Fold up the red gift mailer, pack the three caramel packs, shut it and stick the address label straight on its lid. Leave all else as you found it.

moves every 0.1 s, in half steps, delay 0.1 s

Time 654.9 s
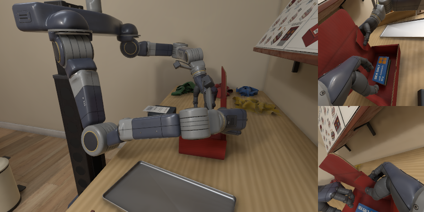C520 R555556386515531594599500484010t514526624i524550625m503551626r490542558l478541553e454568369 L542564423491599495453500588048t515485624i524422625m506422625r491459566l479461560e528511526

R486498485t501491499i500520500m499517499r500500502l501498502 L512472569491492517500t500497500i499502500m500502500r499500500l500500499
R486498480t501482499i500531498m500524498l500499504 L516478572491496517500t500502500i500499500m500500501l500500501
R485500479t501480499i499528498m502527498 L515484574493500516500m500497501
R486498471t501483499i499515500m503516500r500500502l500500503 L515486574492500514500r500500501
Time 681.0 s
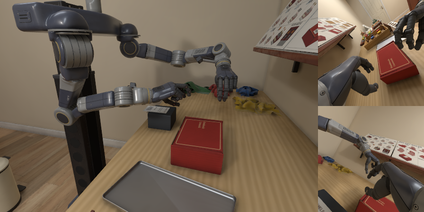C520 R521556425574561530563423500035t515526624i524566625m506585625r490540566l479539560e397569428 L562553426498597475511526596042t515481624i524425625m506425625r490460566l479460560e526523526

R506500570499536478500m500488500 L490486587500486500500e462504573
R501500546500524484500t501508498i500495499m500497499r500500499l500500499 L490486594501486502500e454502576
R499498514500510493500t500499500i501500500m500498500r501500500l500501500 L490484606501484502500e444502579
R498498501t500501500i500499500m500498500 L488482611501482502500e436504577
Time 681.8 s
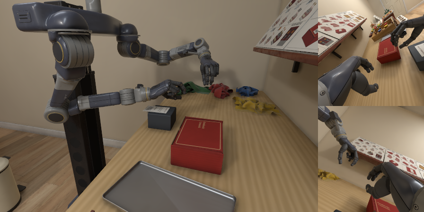C520 R523555440588547509548414486014t516535622i523562624m506565624r490540565l479539558e390567424 L558547468504597474489526596043t515482624i524424625m506424625r490460566l478461560e504525558

Rr500500501 L500500496
Rt500499500
R497498499
hold
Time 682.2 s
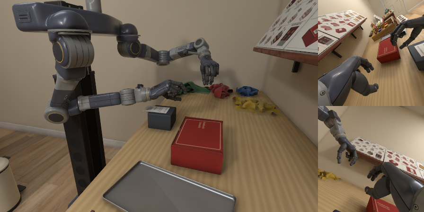C520 R523555439588547509548414486024t515527625i524567625m506567625r490541566l478539560e390567424 L558547468503597474489526596043t515482624i524424625m506424625r490460566l478461560e504525558

L496498498
hold
L496498498
hold
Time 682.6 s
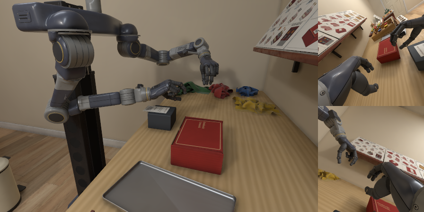C520 R523555439588547509548414486025t515527625i524567625m506567625r490541566l478539560e390567424 L558547468503597474489526596043t515482624i524424625m506424625r490460566l478461560e504524558

hold
B498500500
B490500500
B477500500
B463500500
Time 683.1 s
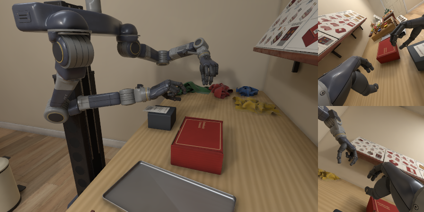C520 R522555439587548509549414486025t515527625i524567625m506567625r490541566l478539560e388567425 L557547468502597475489526596043t515482624i524424625m506424625r490460566l478461560e502524559

B452500500
B445500500
B441500500
B440501500
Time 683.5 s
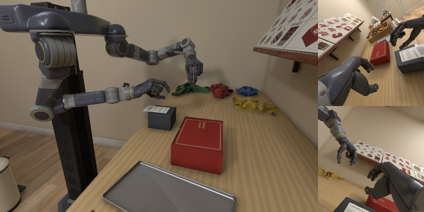C520 R502554445588547509548413486025t515527625i524567625m506567625r490541566l478539560e369566430 L537546475503597474489526596043t515482624i524424625m506424625r490460566l478461560e482524565

B443501500
B449500500
B458500500
B469500500
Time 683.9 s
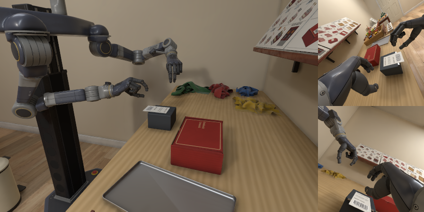C520 R477555453588547509548413486025t515527625i524567625m506567625r490541566l478539560e345567438 L512546482503597474489526596043t515482624i524424625m506424625r490460566l478461560e459524571

B482500500
hold
hold
hold
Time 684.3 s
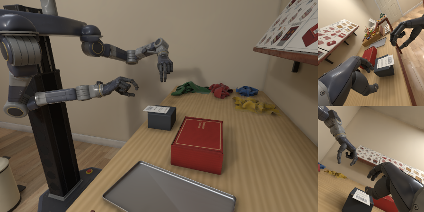C520 R468554455588547509548413486025t515527625i524567625m506567625r490541566l478539560e336567440 L503546484503597474489526596043t515482624i524424625m506424625r490460566l478461560e450524574

hold
hold
R488530500
R487566498
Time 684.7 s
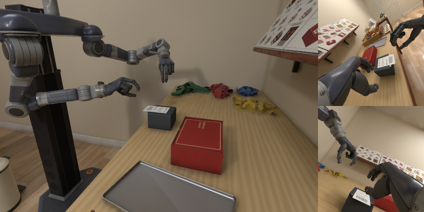C520 R469555455588547509548414486025t515527625i524567625m506567625r490541566l478539560e337567440 L504547484503597474489526596043t515482624i524424625m506424625r490460566l478461560e450524574

R490574494 L501500497
R490566494
R492540498500500500500
hold
